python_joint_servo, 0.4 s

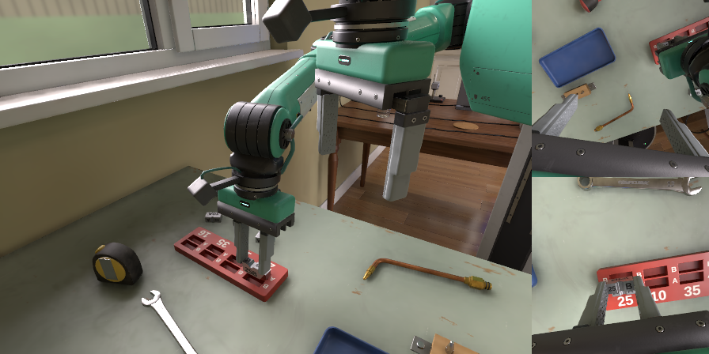R joints 82 -3 -91 41 -97 75 12, 771 57 856, 13 8 -99, 54 -84 0, 34. L joints 98 30 -88 81 96 -97 51, 674 163 1051, 0 0 -100, 0 -100 0, 110. Torso joints 603. Camera 866 408 1192, -30 -84 -46, -93 36 -5
right.servo_j([1.432, -0.058, -1.586, 0.721, -1.697, 1.307, 0.218])
right.gripper.move(0.034)
left.servo_j([1.715, 0.529, -1.538, 1.410, 1.675, -1.693, 0.891])
left.gripper.move(0.110)
torso.move(0.603)

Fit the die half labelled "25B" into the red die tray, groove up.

right.servo_j([1.425, -0.067, -1.587, 0.700, -1.697, 1.300, 0.205])
right.gripper.move(0.001)
